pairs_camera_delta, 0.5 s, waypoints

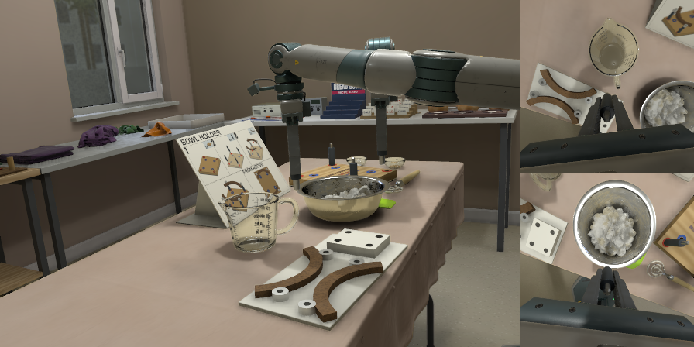R 345 -79 1333, 8 97 22, 28 -24 93, 25. L 85 -14 1142, 9 97 22, 2 -22 98, 25. Base. Camera 445, -8 -97 -22

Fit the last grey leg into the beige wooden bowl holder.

R: position x=+1 y=-1 z=+0 rotation rx=-0.1 ry=+0.0 rz=+0.1 grip=-10 | L: position x=+0 y=-1 z=+0 rotation rx=-0.2 ry=+0.0 rz=+0.1 grip=-25 | base forward=+65 left=-20 turn_left=-15.0
